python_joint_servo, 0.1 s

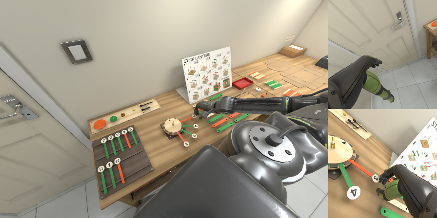R joints 90 112 -128 114 34 -22 53, 290 -522 25, 6 -2 -100, 97 -23 6, 17, tips 15 30 124, 24 61 125, 6 63 125, -10 40 66, -22 39 59. L joints -24 74 69 113 86 -100 8, 323 491 345, 0 0 -100, -100 0 0, 96, tips 15 12 123, 21 -106 124, 4 -106 125, -13 -107 122, -28 -104 102. Torso joints 444. Base. Head -41 48. Camera 79 -54 605, 51 -44 -74, -66 -75 0
right.servo_j([1.566, 1.956, -2.230, 1.989, 0.586, -0.379, 0.921])
right.gripper.move(0.017)
right.move_thumb(0.015, 0.030, 0.124)
right.move_index(0.024, 0.061, 0.125)
right.move_middle(0.006, 0.063, 0.125)
right.move_ring(-0.010, 0.040, 0.066)
right.move_little(-0.022, 0.039, 0.059)
left.servo_j([-0.416, 1.284, 1.206, 1.979, 1.494, -1.742, 0.141])
left.gripper.move(0.096)
left.move_thumb(0.015, 0.012, 0.123)
left.move_index(0.021, -0.106, 0.124)
left.move_middle(0.004, -0.106, 0.125)
left.move_ring(-0.013, -0.107, 0.122)
left.move_little(-0.028, -0.104, 0.102)
torso.move(0.444)
base.move(0.000, 0.000, 0.000)
head.move(-0.717, 0.837)

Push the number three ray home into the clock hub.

right.servo_j([1.587, 1.954, -2.246, 2.016, 0.564, -0.399, 0.939])
right.gripper.move(0.018)
right.move_index(0.025, 0.064, 0.125)
right.move_little(-0.021, 0.039, 0.060)
left.servo_j([-0.416, 1.284, 1.205, 1.976, 1.494, -1.741, 0.138])
